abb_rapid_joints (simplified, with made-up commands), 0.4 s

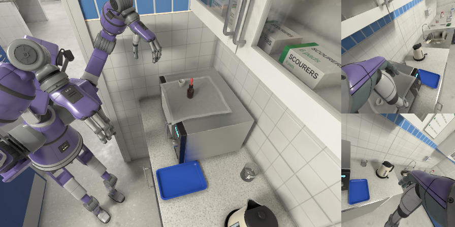R joints 160 12 -80 71 -81 106 -118, 420 18 1456, 0 0 -100, 100 0 0, 96, tips 15 -12 123, 21 106 124, 4 106 125, -13 107 122. L joints 34 123 33 82 121 -98 24, 324 390 1461, 3 -17 -98, -99 -16 0, 73, tips 15 -5 125, 21 -92 126, 4 -94 125, -12 -95 122. Torso joints 480. Camera 774 -155 1857, -35 59 -73, 86 51 0
T_ROB_R: MoveAbsJ [160.0,11.6,-80.1,71.4,-81.3,105.9,-117.9], v10, fine, tool0;
T_ROB_R: g_MoveTo 96.0;
T_ROB_R: Set_thumb [14.9,-12.0,123.1];
T_ROB_R: Set_index [21.1,105.6,124.2];
T_ROB_R: Set_middle [3.9,106.3,125.3];
T_ROB_R: Set_ring [-12.6,106.7,121.6];
T_ROB_L: MoveAbsJ [34.0,122.5,33.2,82.2,121.3,-98.0,24.0], v10, fine, tool0;
T_ROB_L: g_MoveTo 72.5;
T_ROB_L: Set_thumb [15.2,-5.3,125.5];
T_ROB_L: Set_index [21.0,-91.7,126.1];
T_ROB_L: Set_middle [4.1,-94.0,125.3];
T_ROB_L: Set_ring [-12.4,-95.0,121.6];
Set_torso [479.8];

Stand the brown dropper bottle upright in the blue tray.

T_ROB_L: MoveAbsJ [32.6,113.7,28.0,73.9,115.0,-93.4,23.8], v300, fine, tool0;
T_ROB_L: g_MoveTo 79.9;
T_ROB_L: Set_thumb [15.2,0.9,124.6];
T_ROB_L: Set_index [21.0,-94.8,125.3];
T_ROB_L: Set_ring [-12.5,-94.7,121.6];
